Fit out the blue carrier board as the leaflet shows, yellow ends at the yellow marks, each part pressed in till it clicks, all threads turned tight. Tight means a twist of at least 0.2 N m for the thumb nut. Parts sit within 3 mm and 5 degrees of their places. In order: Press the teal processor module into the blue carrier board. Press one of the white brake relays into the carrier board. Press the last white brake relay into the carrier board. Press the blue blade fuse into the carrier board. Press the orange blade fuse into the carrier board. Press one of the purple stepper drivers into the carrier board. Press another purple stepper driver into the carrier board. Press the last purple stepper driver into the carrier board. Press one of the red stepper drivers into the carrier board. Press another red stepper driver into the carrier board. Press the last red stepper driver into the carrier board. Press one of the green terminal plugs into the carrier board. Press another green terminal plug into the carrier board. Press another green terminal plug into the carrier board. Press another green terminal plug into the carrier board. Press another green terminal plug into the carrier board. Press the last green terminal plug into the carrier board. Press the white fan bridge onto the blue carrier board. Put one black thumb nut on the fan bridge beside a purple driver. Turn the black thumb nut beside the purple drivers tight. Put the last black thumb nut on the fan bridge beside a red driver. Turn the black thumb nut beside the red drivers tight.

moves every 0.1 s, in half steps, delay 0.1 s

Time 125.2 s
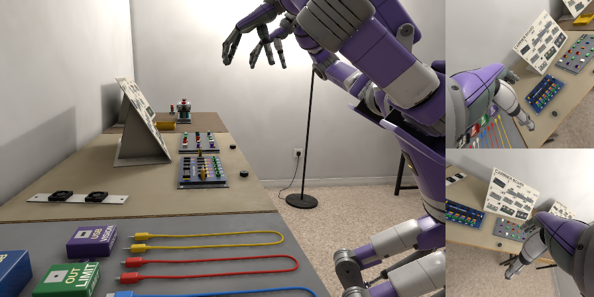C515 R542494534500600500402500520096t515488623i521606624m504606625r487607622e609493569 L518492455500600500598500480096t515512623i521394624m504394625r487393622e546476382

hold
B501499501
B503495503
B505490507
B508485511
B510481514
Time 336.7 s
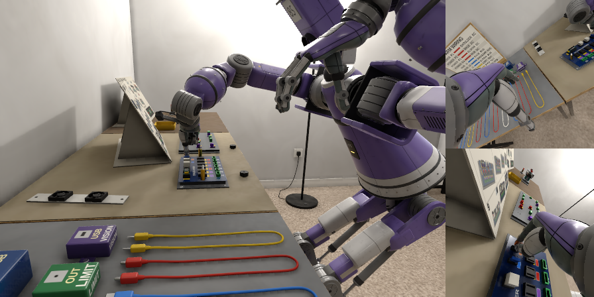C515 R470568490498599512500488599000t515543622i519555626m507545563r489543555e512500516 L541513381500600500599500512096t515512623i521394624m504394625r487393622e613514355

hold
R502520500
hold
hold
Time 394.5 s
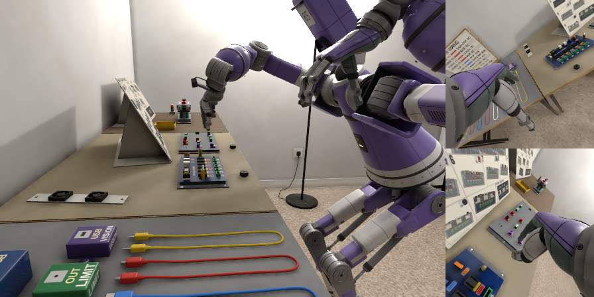C515 R486548514500600500467500594015t515526624i515568626m506544574r490540566e533485552 L556513402500600500599500511096t515512623i521394624m504394625r487393622e628514375

R493502518500462500500
R491500516500462500500
R491500516500462500500
R493502518500462500500
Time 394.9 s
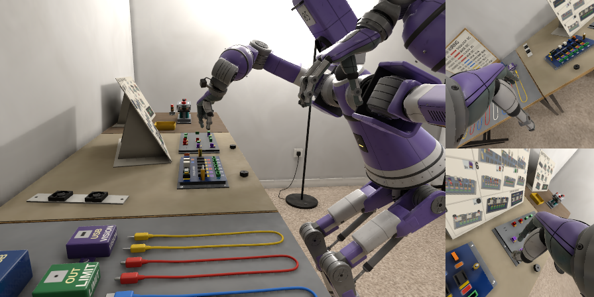C515 R484548517500600500439500579015t515526624i515568626m506544574r490540566e535483563 L556513402500600500599500511096t515512623i521394624m504394625r487393622e628514375

R493502518500462500500e508512550
R491500518500462500500e508520554
R491502518498462500500e512514553
R493502518500462500500
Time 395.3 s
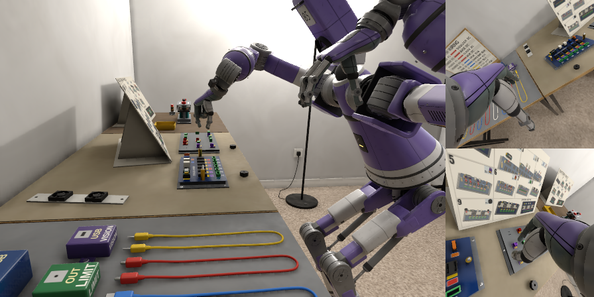C515 R482549521500600500421500562015t515526624i515568626m506544574r490540566e537486571 L556513402500600500599500511096t515512623i521394624m504394625r487393622e628514375

R493502518500464500500
R491502518500462500500
R491504516500462500500
R493506516498462500500
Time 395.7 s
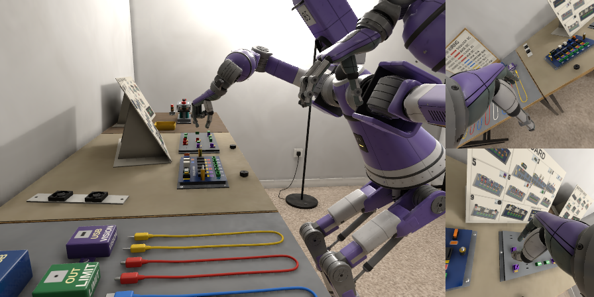C515 R481549525500600500407500537015t515526624i515568626m506544574r490540566e540487581 L556513402500600500599500511096t515512623i521394624m504394625r487393622e628514375

R493506516498462500500
R493508516500464500500
R493510516500462500500
R493512516500464500500
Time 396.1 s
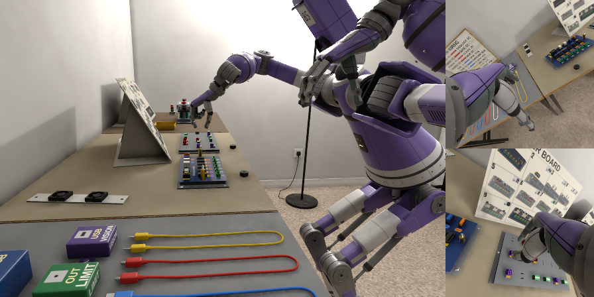C515 R479551528500600500400500510015t515526624i515568626m506544574r490540566e543491589 L556513402500600500599500511096t515512623i521394624m504394625r487393622e628514375

R493518516500474500500
R493526516500484500500
R493540516498492500500e504514510
R493550514e500516506
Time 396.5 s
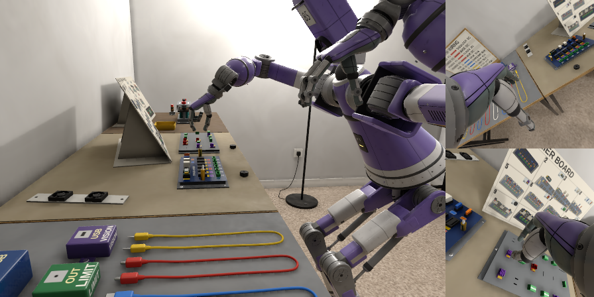C515 R478554531500600501401500489015t515526624i515568626m506544574r490540566e546495595 L556513402500600500599500511096t515512623i521394624m504394625r487393622e628514375

R496542508500500500500e494518500
R500528502
R500512500
hold
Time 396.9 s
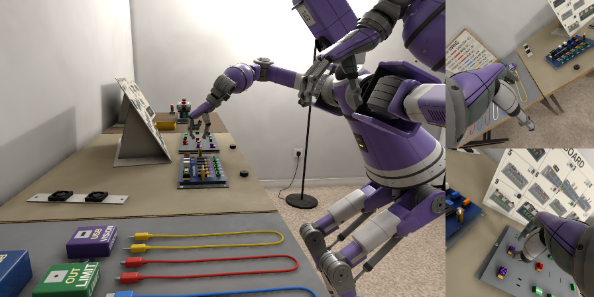C515 R477563533500600500401500488015t515526624i515568626m506544574r490540566e545498595 L556513402500600500599500511096t515512623i521394624m504394625r487393622e628513375

R500500500
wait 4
R500508500
R498514502
R498520502500502500500
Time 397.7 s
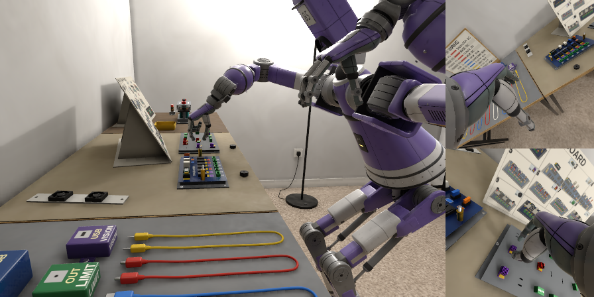C515 R477564533500600500401500488015t515526624i515568626m506544574r490540566e545499596 L556513402500600500599500511096t515512623i521394624m504394625r487393622e628513375

R498520500
R500518500
R500514500t500503500i500497500
R500508500t500505500i500495500
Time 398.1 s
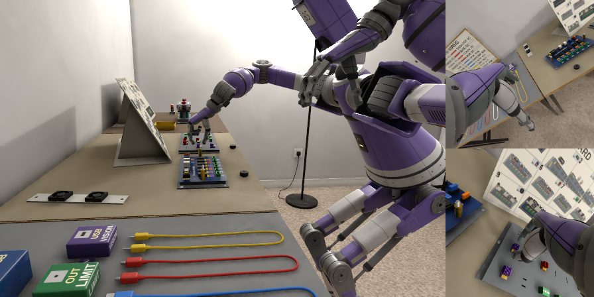C515 R476568533500600500401500489015t515526624i515568626m506544574r490540566e544500595 L556513402500600500599500511096t515512623i521394624m504394625r487393622e628513375

R500504500i500495500
Rt499504500i500494500
R500502500t499504500i500494500
Rt500504500i501494500
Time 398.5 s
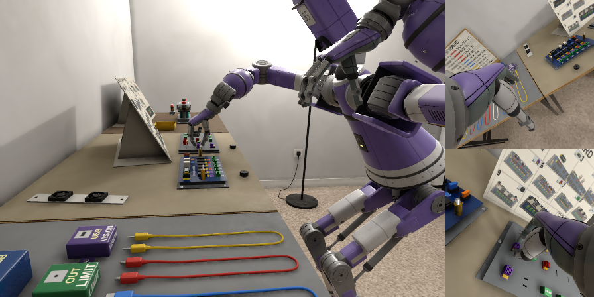C515 R477569533500600500401500489007t515531624i515561626m506544574r490540566e544501595 L556513402500600500599500511096t515512623i521394624m504394625r487393622e628513375

Rt500504500i501494500
Rt500504500i500499499
Rt500501500i500496499
Rt501505498i501492497m500500499r500500499
